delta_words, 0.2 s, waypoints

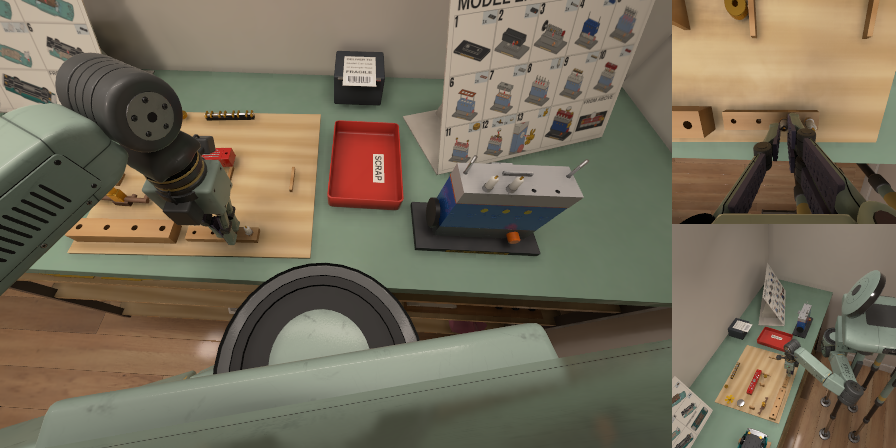R -191 403 211, 0 100 0, 100 0 -2, 9. Base. Head -8 61. Camera 449, 0 88 48, 100 0 0

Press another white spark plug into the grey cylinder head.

R right 0 tipaway 0 close 9 B500500500 E499498
